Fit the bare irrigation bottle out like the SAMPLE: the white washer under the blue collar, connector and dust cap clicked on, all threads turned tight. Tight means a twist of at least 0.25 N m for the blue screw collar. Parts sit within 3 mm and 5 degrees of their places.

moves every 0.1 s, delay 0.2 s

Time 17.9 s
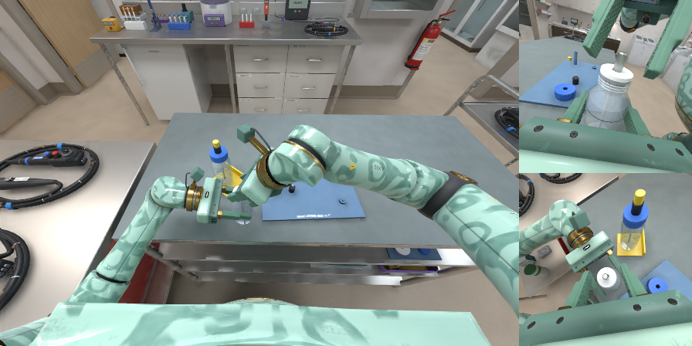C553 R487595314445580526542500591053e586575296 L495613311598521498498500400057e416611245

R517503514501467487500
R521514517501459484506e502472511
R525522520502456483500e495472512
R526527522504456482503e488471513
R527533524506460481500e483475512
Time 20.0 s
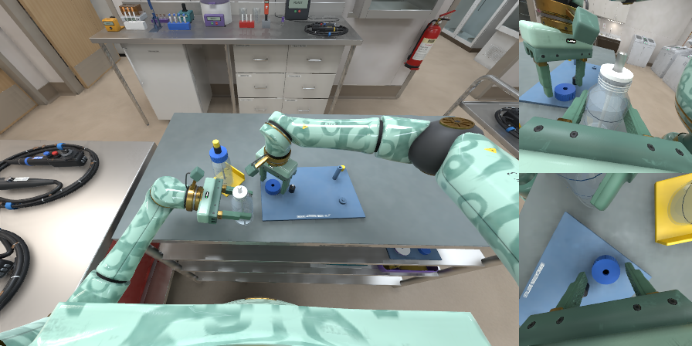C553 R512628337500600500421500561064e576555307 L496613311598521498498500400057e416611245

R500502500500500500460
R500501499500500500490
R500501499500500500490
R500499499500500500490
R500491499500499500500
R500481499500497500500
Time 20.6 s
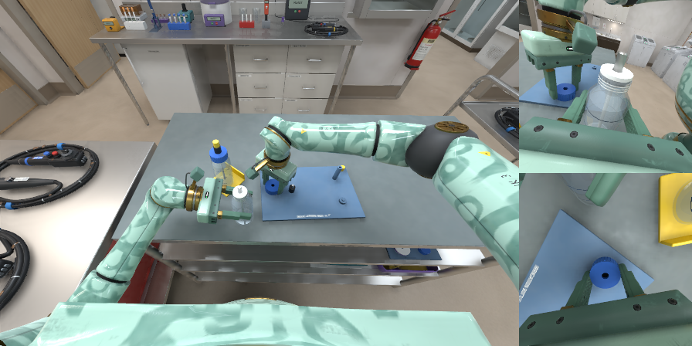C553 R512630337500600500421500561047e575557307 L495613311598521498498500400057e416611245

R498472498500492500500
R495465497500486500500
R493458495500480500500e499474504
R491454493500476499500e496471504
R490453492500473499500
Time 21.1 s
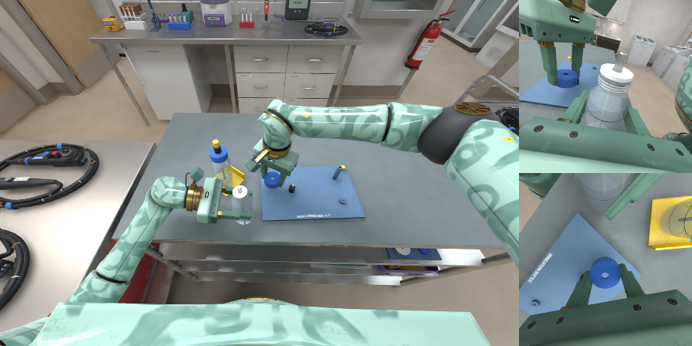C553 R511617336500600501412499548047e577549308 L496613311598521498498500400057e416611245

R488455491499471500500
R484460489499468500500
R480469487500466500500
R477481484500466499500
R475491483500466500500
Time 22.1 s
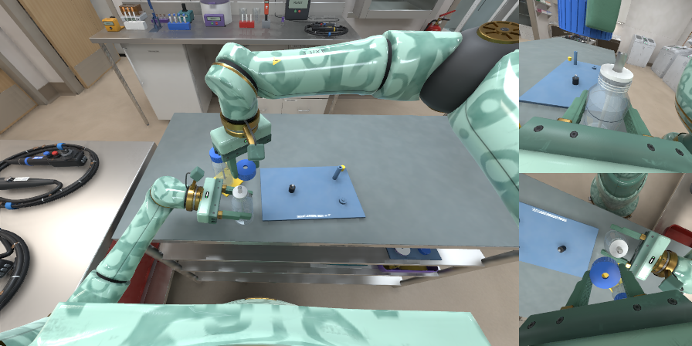C553 R491590323500600500419500442047e563526309 L496613311598521498498500400057e416611245

Re501501500
R500500499500500500500
hold
R500500499
R499500493
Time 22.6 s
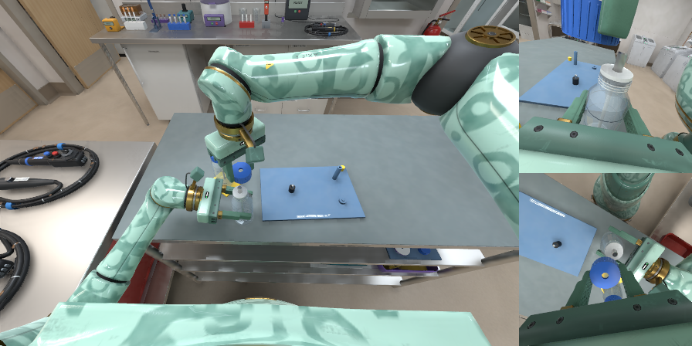C553 R489591321500600500423500436047e560527310 L495613311598521498498500400057e416611245

R499500486
R498501483
R499502485
R499505490
R499507494499500500500
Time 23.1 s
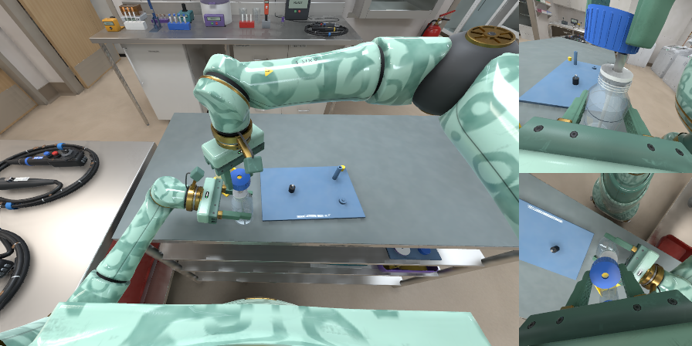C553 R489591315500600501423500436047e560528310 L496613311598521498498500400057e416611245

R499509497
R500509499
R500508499
R500506500
R500505500
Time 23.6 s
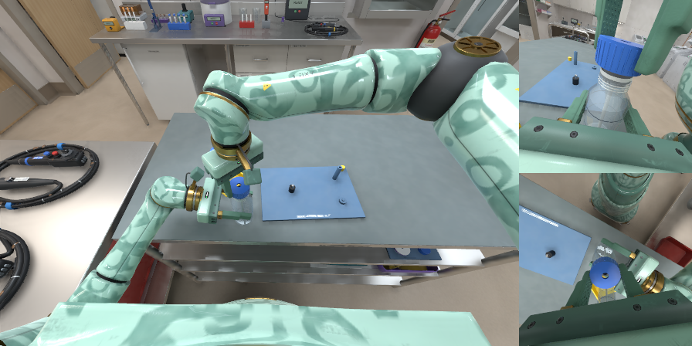C553 R488596313500600500423500436047e560530310 L496613311598521498498500400057e416611245

R500504500
R500504499
R500504499
hold
hold
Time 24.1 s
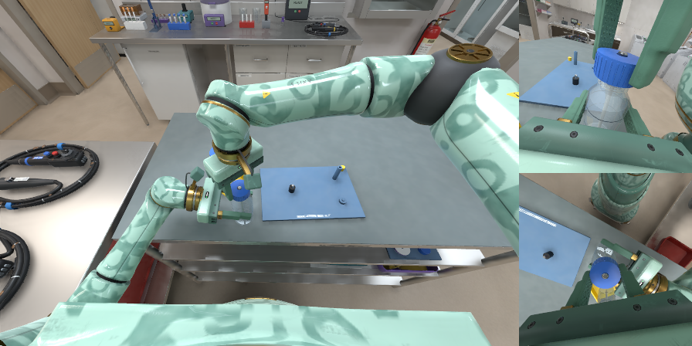C553 R488598313500600500423500436047e560532310 L496613311598521498498500400057e416611245

R500500500
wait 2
R500500500
R500501500
R500502500
R500503500500503500500
R500502500500518500500 L500500500500498500500
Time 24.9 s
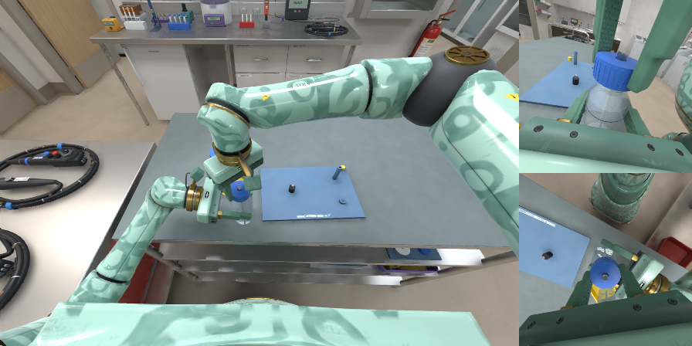C553 R488599313500600500423500436047e560532310 L495613311598521498498500400058e416611245

R499501500500535500500 L500500500500495500500
R500501500500548500500e502514501 L500501501500493500500
R500501500500556500500 L501501501500493500500
R500501500500559500500 L501501501500493500500
R500501500500560500500e501517499 L501501501499492500500
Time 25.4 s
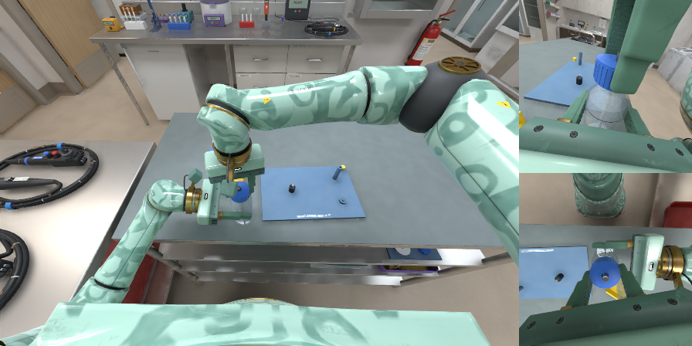C553 R489599313500600500401500487047e560535310 L495613312598521505505500400057e417611242

R500501500500561500500 L501501500500492500500
R500501500500560501500 L501501500500492501500
R499500501500560501500e501518499 L501501500500492501500
R499500501500561500500 L501501501500492500500
R499500501500560500500 L501501500500493500500
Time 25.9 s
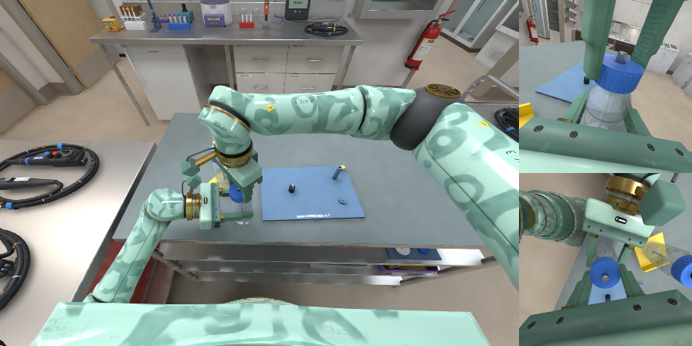C553 R489600313500600500445500583047e561544310 L495613313596521519520500402057e419613235

R499500501500560501500e499521496 L501501499501493501500
R499500501500561501500 L502501499501492501500
R499500501500561501500e500509498 L502501500501492500500
R499500501500561501500e500501500 L501501499501493500500
R499500502500560501500e500501500 L501501499501493500500
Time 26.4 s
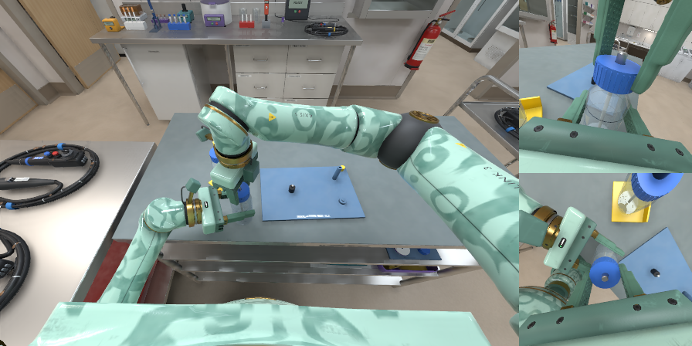C553 R489600313501600500551500586047e560553309 L495613314592521533534499406057e423614228

R499500502500560501500e500500500 L501501499501493500500
R498500502501560501500e500500500 L500501499501493500500
R498500502501560501500e500501500 L500501499501492500500
R498500502500561501500e500502500 L500501499501492500500
R499500503500560501500e500501500 L500501499501493500500
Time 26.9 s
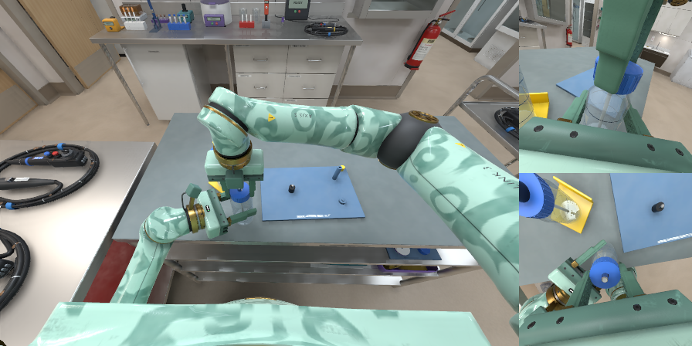C553 R489600313501600500600499491047e560553309 L495613315587521545546499411057e428614222

R499500503501561501500e500501500 L500501499501493500500
R499500503501561500500e500500500 L500501499500492501500
R499500502500560500500e500499500 L499501499500492501500
R498500502500561501500 L499501499501493500500
R499500503501559500500 L499501499501493500500
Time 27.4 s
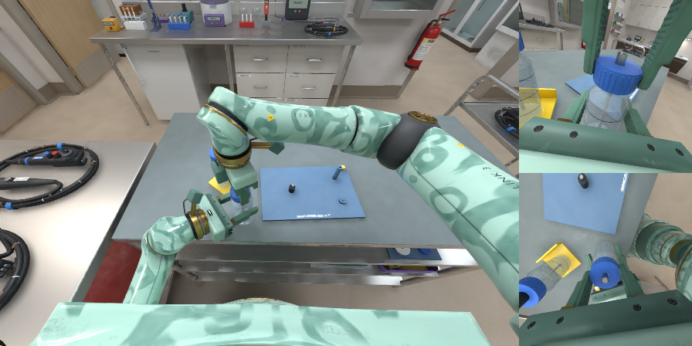C553 R489600313501600499535499406047e560554309 L494613315579521557558499419057e435614215

R499500503500549501500 L499501499500494501500
R499500503500537501516 L500501499500495501500
R499500502501520501500
R499499502501508501500
hold
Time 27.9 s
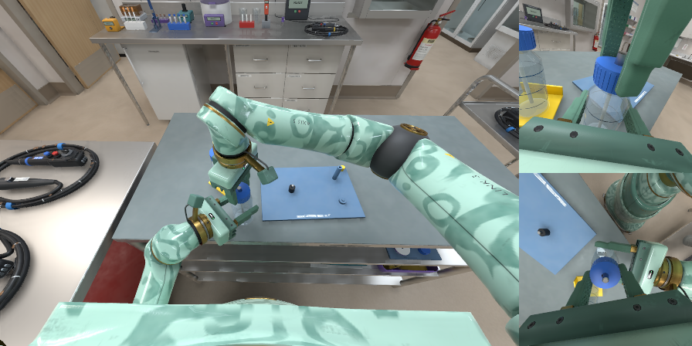C553 R488601313501600500451500413060e559559307 L494613316573521565567499426057e442612209

R500500500500500500500
hold
hold
hold
R500499500500482500500 L500501499500502500500
R500499500500464500500 L500501499500505500500
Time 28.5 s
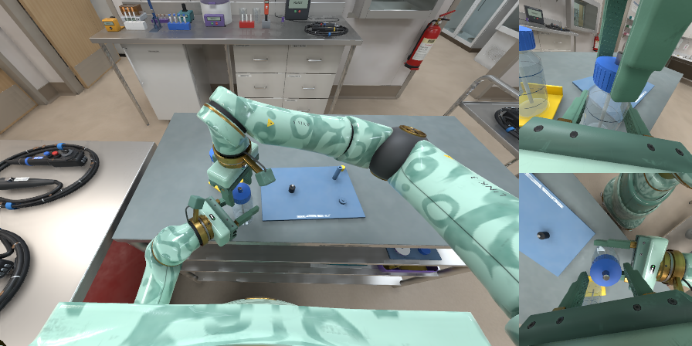C553 R488601313500600500448500415063e559559307 L494613315573520566567500426057e442612208

R500500500500451500500 L500501499500506500500
R500500499500444500500 L500501499500507500500
R501500499500441500500 L501501499500508500500
R501500500500440500500 L501501499500508500500
R500499500501440500500 L501501499500508500500
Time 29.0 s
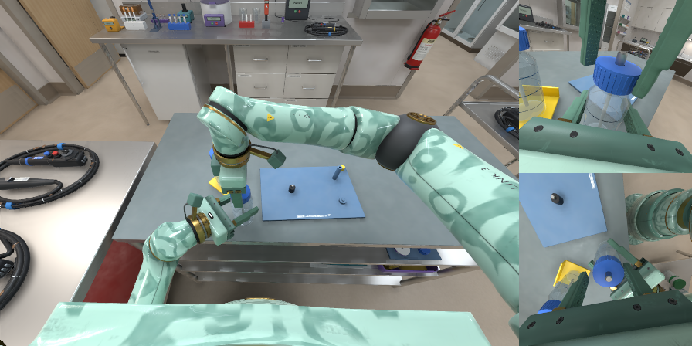C553 R488601313500600500524500403063e560551309 L494613315579520558560500420057e435613213

R500499500501441500500 L501501499500508500500
R500500500500440500500 L501501499500508500500
R500500499500440500500 L501501499500507501500
R500499499500441500500e500488501 L501501499500507500500
R500499500500441500500 L501501499500508500500
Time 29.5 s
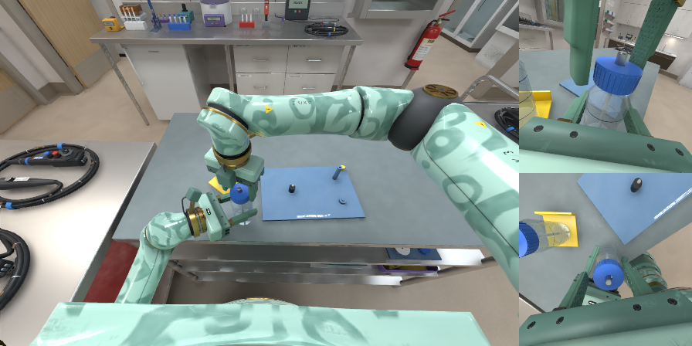C553 R488601314500600500595500469063e560543310 L495613314586520548549500413057e429614219

R500500500500440500500 L500501498500508501500e492500513
R500500500500441500500 L500501499500508501500
R501500499500441500500 L500501498500508501500
R501499499500441500500 L501501498500508500500
R500499500499440500500 L500501499499507500500
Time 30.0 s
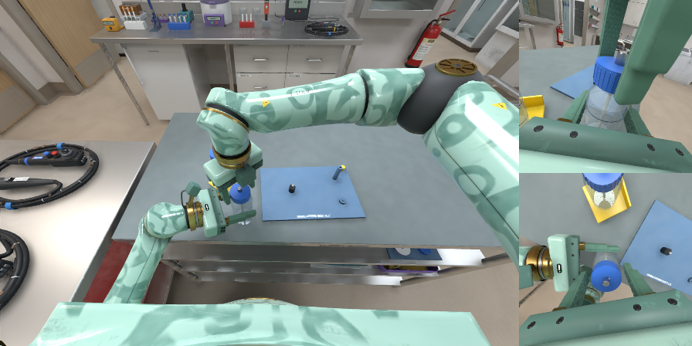C553 R488600313500600501569499572063e560535310 L495613313591520535536500407057e425614225

R500499500499440500500 L500501499500507501500
R500500500500440501500 L500501498500508501500
R500500499500441501500 L501501498500508500500
R500499500500440500500e499493499 L501501498500508501500
R500499500500441500500 L500501498500508501500
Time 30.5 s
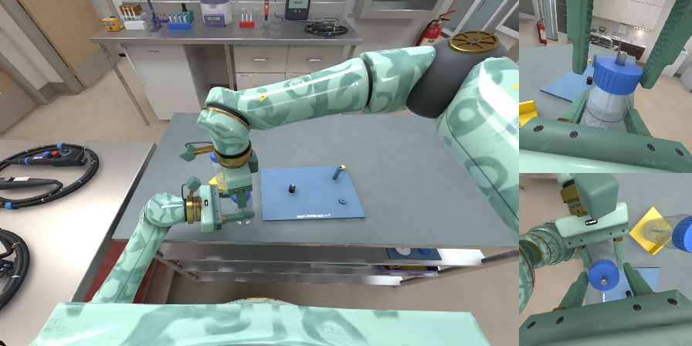C553 R488600313500600500465500594063e559528310 L495613312595520522522500403057e420613232

R501500500500440500500 L500501499499508500500
R501500500500440500500 L500501499500507501500
R500500499500440500500 L500501498500507501500
R500500500500442500500 L500501498500508500500
R500499500500452500500 L500501498500507500500
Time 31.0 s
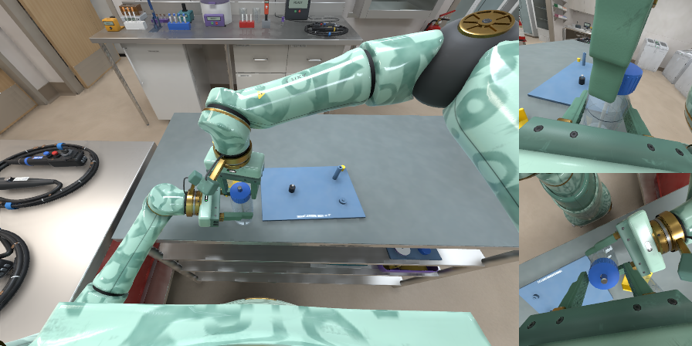C553 R488600313500600500400500509063e557524309 L496613312598520508509500400057e417612240

R500499500499464500460 L500500499500505501500
R500500500499480500460
R500500500500493500460
R500500499500499500490 L500500500500500500500
R500500499500504500490
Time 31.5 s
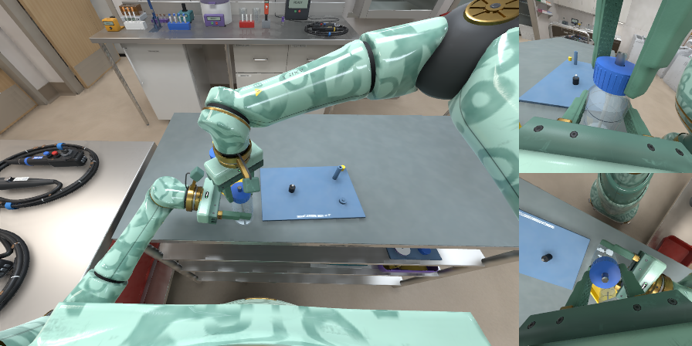C553 R488600313500600500423500436048e556521308 L495613311598521499499500400057e415611245

R500500499500518500490 L500500500500499500500
R500501500500534500500 L500500500500498500500
R500501500500548500500 L500500500499497500500
R500501500500556500500e504510502 L500500501499496500500
R500501500500560500500 L500501501500496500500
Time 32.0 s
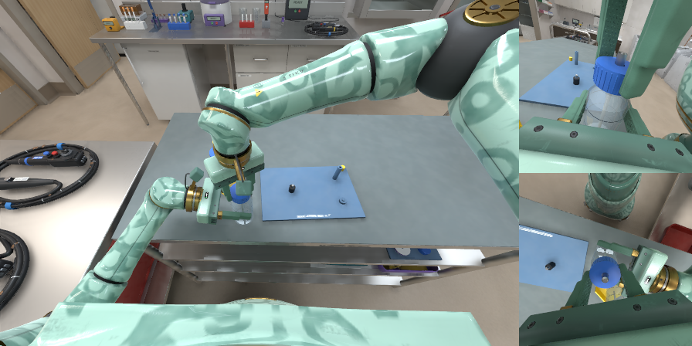C553 R488600314500600500409500458048e556521308 L495613311598521500500500400057e415611244

R500501499500560500500 L501501500500496500500
R500501499500560500500 L501501500500496500500
R500501500500560500500 L501501500500496500500
R500501500499560500500 L501501500500497501500
R499501500499561500500e503515502 L501501500500497501500
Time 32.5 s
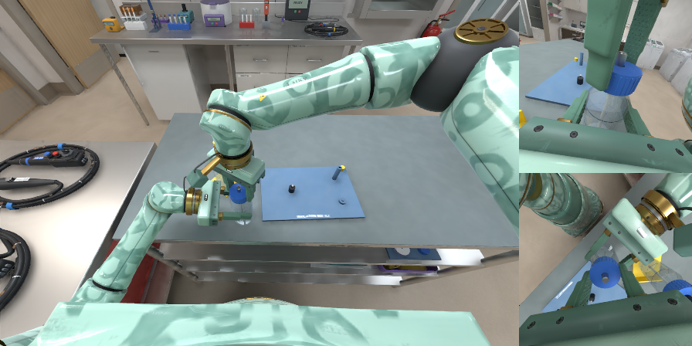C553 R489601314500600501421500561048e558526309 L495614312598520507507500400057e416611241

R499501500500561500500 L501501500500496500500
R499501500500560500500 L502501499500496500500
R499501500499560501500 L502501499500496500500
R499501500500560501500 L502501499501496500500
R499501500500559501500 L501501499501497500500
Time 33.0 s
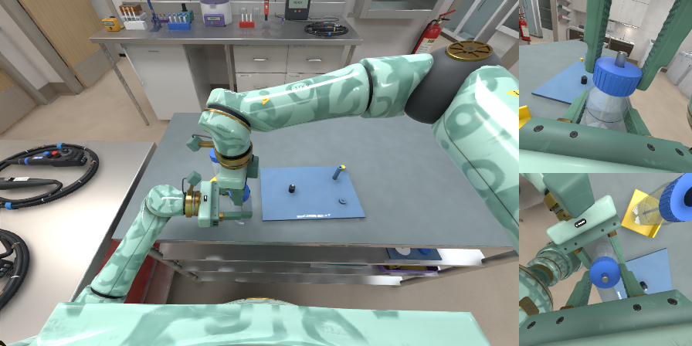C553 R489600313501600501520499598048e560532310 L495613312597520513513499401057e417612238

R499500501499560501500 L501501499501497500500
R499500502499561501500e502519500 L501501499501496500500
R499500502500561501500 L501501499501496500500
R499500502500560501500 L501501498501497500500e507502490
R499500502500561501500 L500501498500497500500
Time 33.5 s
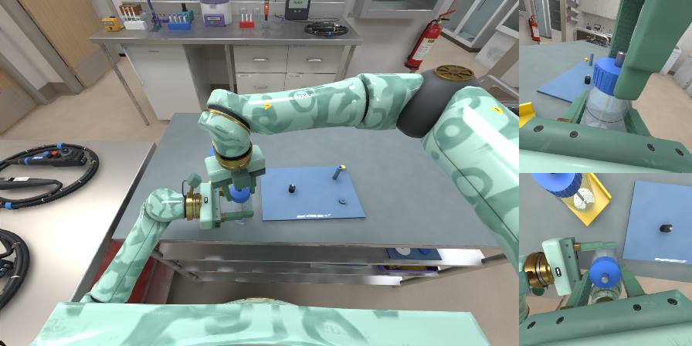C553 R489601313501600500599499513048e561541310 L495613313596521520521499402057e418613234

R499500503501560501500 L500501499500497500500
R499500503501560500500 L500501499500496500500
R499500503500560500500 L500501499500496500500
R499499502501560501500 L500501499500497500500
R499499502501560500500e499521496 L500501499500497500500
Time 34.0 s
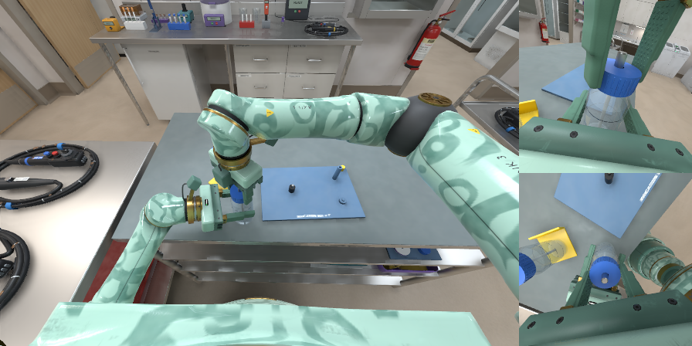C553 R488601313501600500564499423048e560548310 L495613313594521526526500404057e421613231

R499499502500559500500 L499501499500496500500
R500499502500550501500 L500501499500497500500
R500499502501537501500 L500501499500498500500
R500499502500522500500
hold
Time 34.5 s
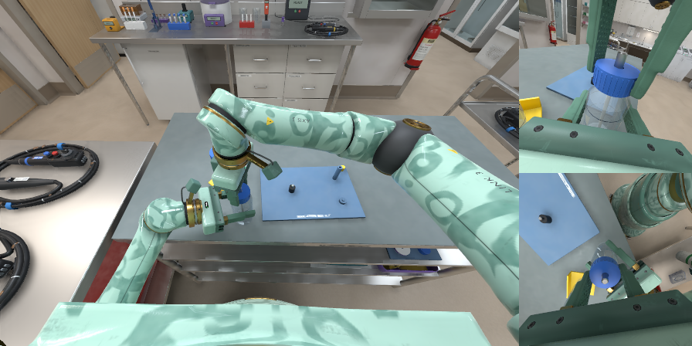C553 R488601313500600499466500406048e560557308 L495613313593521531532500405057e422614228

hold
R500499501501506500500
R500499501500510500500
R501499501500508500500
hold
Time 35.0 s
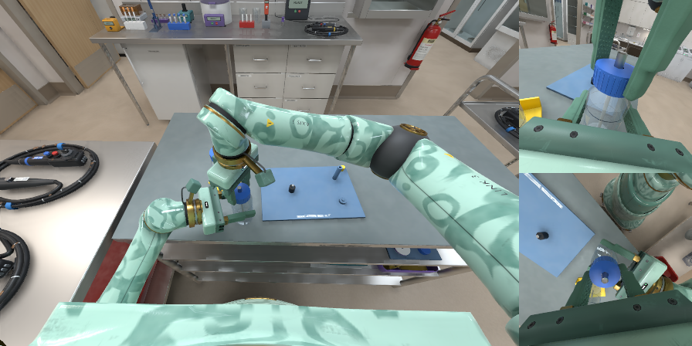C553 R488601313500600500445500416048e559559307 L495613313593521531532500405057e423614228

L500501499500499500500
hold
R500499501500500500519
hold
hold
hold
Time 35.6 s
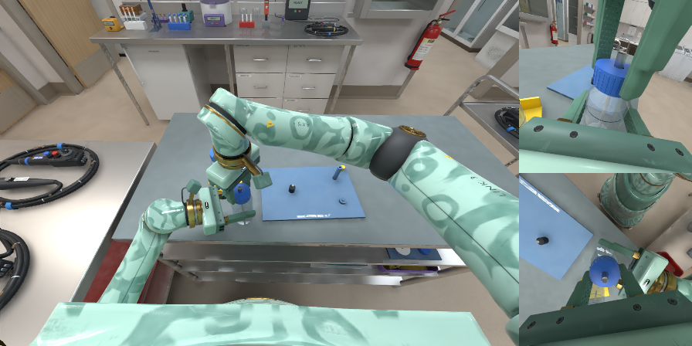C553 R488601313500600500442500419055e559559307 L495613313592521532533500406057e423614227

R500499499500499500500
R501495499500494500500
R501490500500487500500
R501483500500477499500
R502479500500468498496
R510487504503460496500
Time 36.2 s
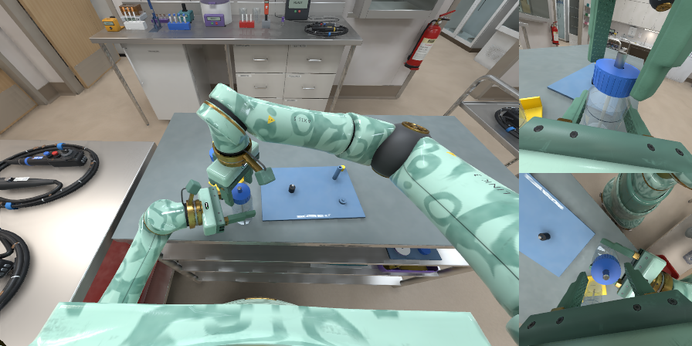C553 R488598313500600500453500411066e559554308 L495613313592521533533500406057e423614227

R519499509506454494492
R523506512507451493500
R524508513507451492496
R524508512508451492500
R523508512508452493496
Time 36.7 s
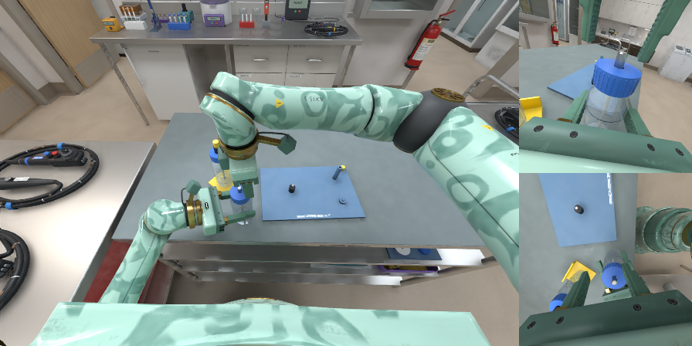C553 R495595317506599509524507403058e564544310 L495613313592521533533500406057e423614227

R522508512508452493500
R522509513508451493497
R522511513510452494500
R522514512511452497500
R522517512512451499500
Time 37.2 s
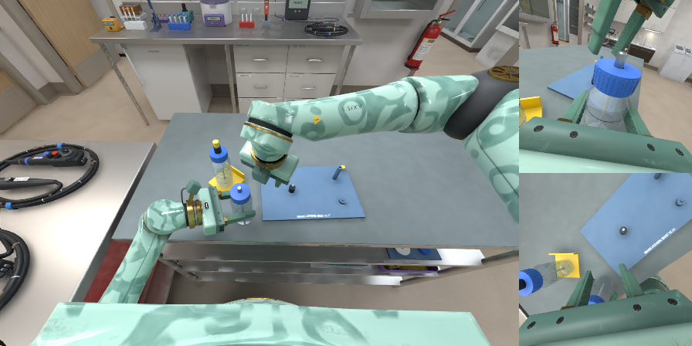C553 R508600324502596529592510462047e578537308 L495613313592521533533500406057e423614227

R522520512513452501497
R522523512513453504500
R521524511513455506500
R520524510512461507500
R517521508510468507500e523504480
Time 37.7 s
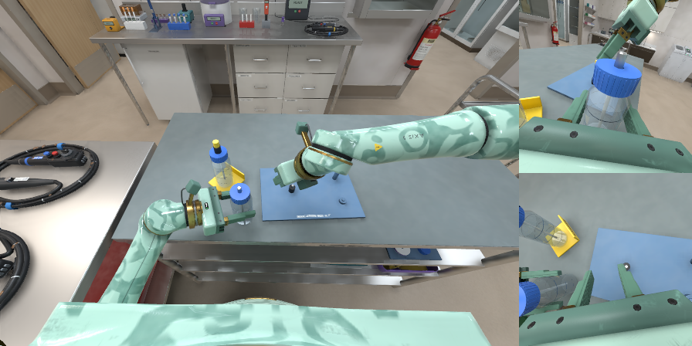C553 R520610331471588539586506551044e604542298 L495613313592521533533500406057e423614227

R512515506508478506500e512498489
R508508505505487504500e506496495
R504504503502493502500
hold
R500500500
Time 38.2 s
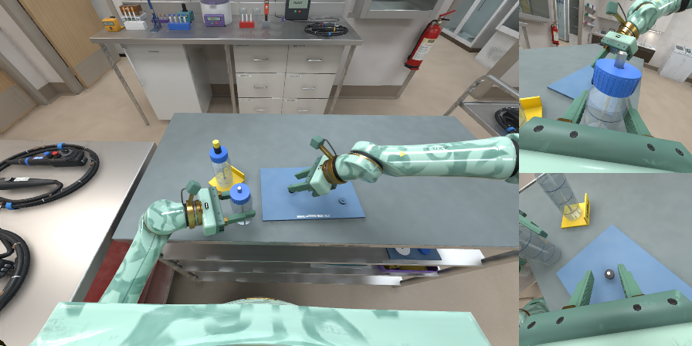C553 R528620335444578530547500588044e615544288 L495613313592521533533500406057e423614227

hold
R500501500
R497509501
R495518502500500500494
R494520503
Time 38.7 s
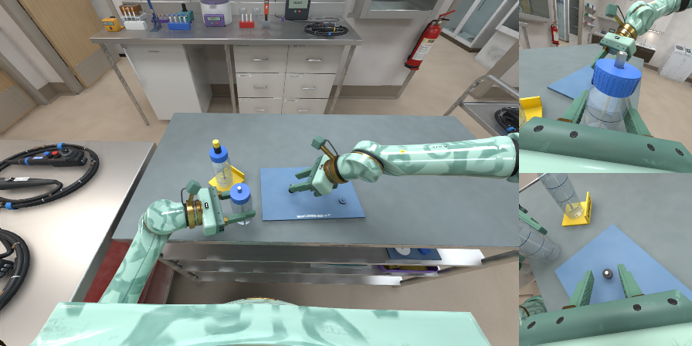C553 R528621335443577529545500589044e615544289 L495613313592521533533500406057e423614227

R495518503500501500496
R497512501
R499506500
hold
hold
